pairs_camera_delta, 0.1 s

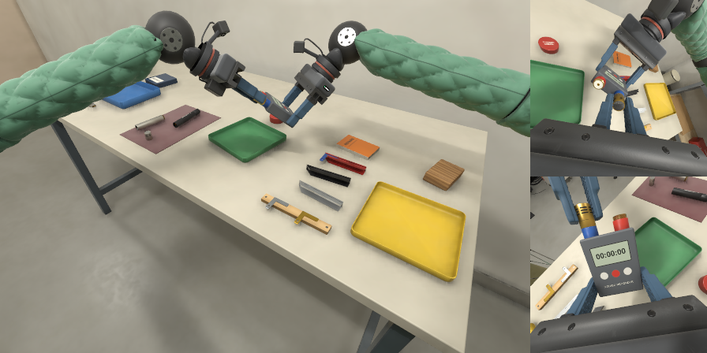R 58 -161 665, -63 68 37, -24 -62 75, 70. L -18 -183 596, 76 36 54, 47 25 -84, 19. Camera 440, 0 -77 -64

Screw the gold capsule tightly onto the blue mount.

R: position x=+0 y=+0 z=-1 rotation rx=+0.1 ry=-0.3 rz=+0.0 grip=-10 | L: position x=+0 y=+0 z=+0 rotation rx=+0.8 ry=+0.1 rz=+0.3 grip=-4
